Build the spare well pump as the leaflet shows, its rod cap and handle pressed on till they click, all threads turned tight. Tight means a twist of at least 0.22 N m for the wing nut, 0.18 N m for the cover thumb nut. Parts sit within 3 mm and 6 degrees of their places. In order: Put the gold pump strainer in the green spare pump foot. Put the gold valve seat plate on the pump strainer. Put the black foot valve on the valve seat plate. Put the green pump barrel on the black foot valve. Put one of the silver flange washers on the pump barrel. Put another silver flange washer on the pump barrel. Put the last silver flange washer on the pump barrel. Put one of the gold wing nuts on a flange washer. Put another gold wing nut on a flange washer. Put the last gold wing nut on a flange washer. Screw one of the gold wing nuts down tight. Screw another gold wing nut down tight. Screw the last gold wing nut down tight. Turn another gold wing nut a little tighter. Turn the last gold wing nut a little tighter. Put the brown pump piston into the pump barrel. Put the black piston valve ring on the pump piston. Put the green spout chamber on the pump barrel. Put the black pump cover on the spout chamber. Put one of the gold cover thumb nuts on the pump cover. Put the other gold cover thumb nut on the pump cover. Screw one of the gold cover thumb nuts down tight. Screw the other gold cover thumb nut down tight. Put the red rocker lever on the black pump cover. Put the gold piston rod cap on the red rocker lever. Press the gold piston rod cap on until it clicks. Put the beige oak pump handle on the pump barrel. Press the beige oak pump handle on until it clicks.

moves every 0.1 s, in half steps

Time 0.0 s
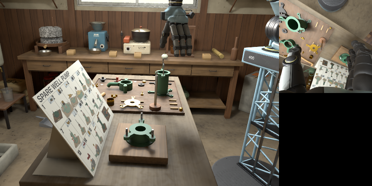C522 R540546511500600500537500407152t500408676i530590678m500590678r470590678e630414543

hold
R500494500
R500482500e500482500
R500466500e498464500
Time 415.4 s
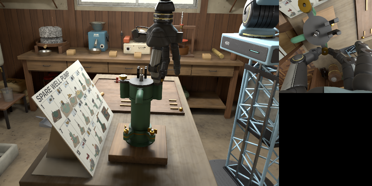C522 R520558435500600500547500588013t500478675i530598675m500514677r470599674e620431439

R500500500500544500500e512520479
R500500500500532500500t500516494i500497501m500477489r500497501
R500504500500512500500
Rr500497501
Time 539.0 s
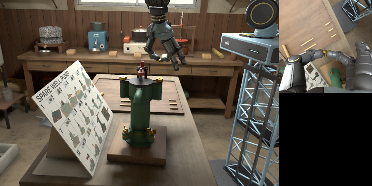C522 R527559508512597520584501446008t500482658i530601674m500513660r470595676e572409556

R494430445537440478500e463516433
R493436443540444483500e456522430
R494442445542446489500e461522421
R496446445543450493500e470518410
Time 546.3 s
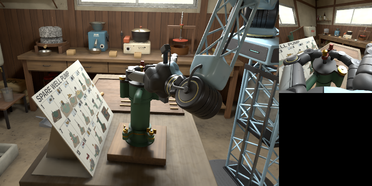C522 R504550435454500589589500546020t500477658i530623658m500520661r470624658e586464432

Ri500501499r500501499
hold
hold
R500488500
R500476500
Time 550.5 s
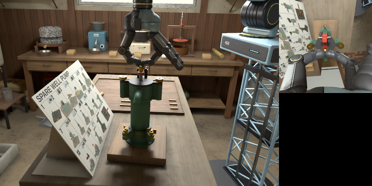C522 R504548436500600500598500479000t500488658i530624657m500508660r470625657e574412497

R500514500t500506496i500496504m500487493r500496503
R500518500t500512492i500493506m500478486r500493506
R500518500t500515491i500493506m500474482r500493506
R500520500t500515491i500492506r500492506
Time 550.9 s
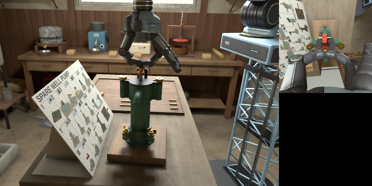C522 R504549436500600500598500479000t500490655i530618662m500506658r470619662e574412497

R500520500i500492506r500492506
R500520500i500492506m500475484r500492506
Ri500492505r500492505
Ri500492505r500492505
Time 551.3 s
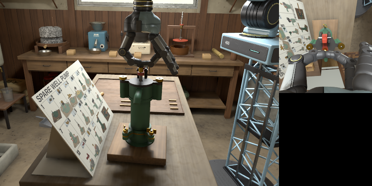C522 R504549436500600500598500479000t500490655i530609669m500507657r470609669e574412497

Ri500494504r500494504
Ri500494504r500494504
R500522500i500496502r500496502
R500526500i500499500r500499500
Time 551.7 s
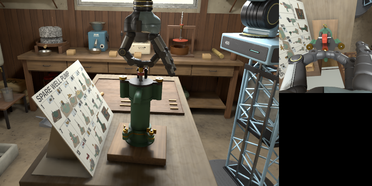C522 R504549436500600500598500479000t500490655i530601674m500507657r470601674e574412497

R500530500i500500499
R500534500i500498501r500498501
R500538500i500496502r500496502
R500540500i500495502m500475486
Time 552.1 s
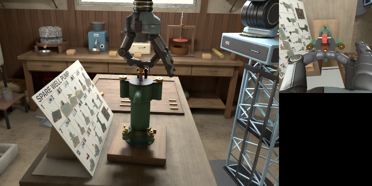C522 R504549436499600500598500479000t500490654i530600674m500507656r470601674e573412497

R500540500t500514494i500497501
Ri500497501r500498501
hold
hold
R500542500
R500546500
R500548500
hold
R500548500
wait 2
R500536500
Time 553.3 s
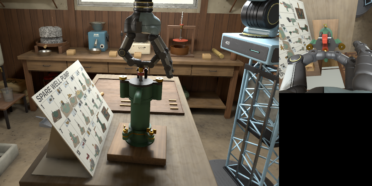C522 R504550436499600499598501479000t500490652i530595676m500507654r470597676e573413497

R502524500
R500512500
R500502500
R500492500
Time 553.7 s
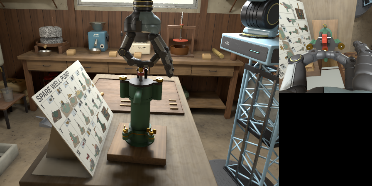C522 R504549436500600500598500479000t500490654i530595676m500506656r470597676e574412497

R500486500m500475484
R500486500t500515491r500499500
R500490500
Rr500499500
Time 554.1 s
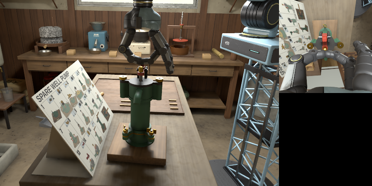C522 R504546436500600500598500480000t500489656i530595676m500506658r470596676e575411498

Rr500499500
hold
R500500500t500514491i500501500m500476483r500501500
Rt500506495i500510495m500487491r500510495
R500500502t500494500i500517491m500505499r500520489
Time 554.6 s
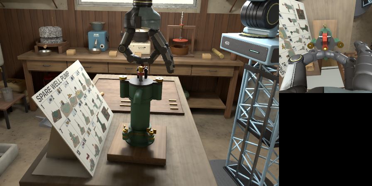C522 R504546436500600500598500480000t500488656i530601674m500506658r470601674e575411498

Rt500487503i500521487m500516502r500521487
Rt500488502i500517488m500516502r500516489
Ri500513490m500511502r500511491
Rt500496500i500508493r500507494
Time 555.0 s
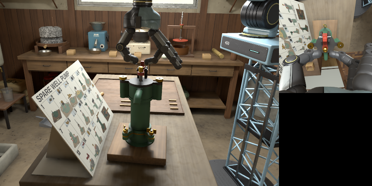C522 R504546436500600500598500480021t500477658i530622659m500521660r470622660e575411498

Rt500499500m500501500
Rr500502498
Rm500499500
Rt500501500i500503497
hold
Rt500501500i500503497m500499500
R500502500t500502500i500505496m500498500
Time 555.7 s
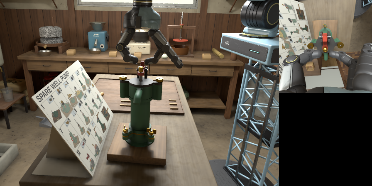C522 R504546436500600500598500480020t500477658i530619662m500521660r470624657e575411498

R502510498t500501500
R502514496t500505498i500503497m500491496r500496503
R500514498t500501500i500503497m500498500r500501500
R500510500t500501499m500497499r500501499
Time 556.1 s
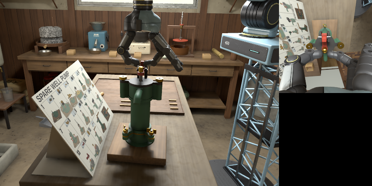C522 R504548436500600500598500480012t500480657i530620661m500515658r470622659e574412497

R500506502t500506497i500501499m500491496r500497503
Rt500501501i500504496m500502501r500501499
Ri500505496
Ri500505496m500506503
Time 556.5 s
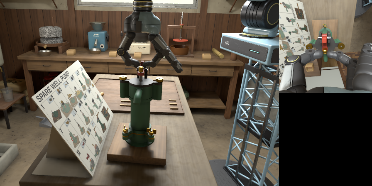C522 R504549436500600500598500480011t500481657i530620661m500515659r470623658e573412497

Ri500505496m500502502
Rt500503500m500497500
Rt500506500m500495500
Rt500502500m500495500
